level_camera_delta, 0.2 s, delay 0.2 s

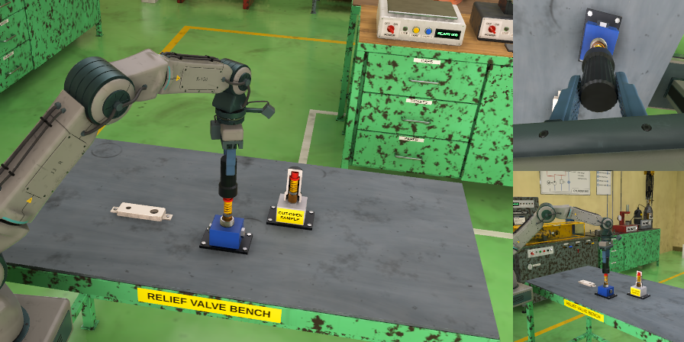R -30 727 1256, 0 100 0, 15 0 -99, 38. Camera 955, 2 51 86, 100 -5 0

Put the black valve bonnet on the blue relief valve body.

R500546500500500500463
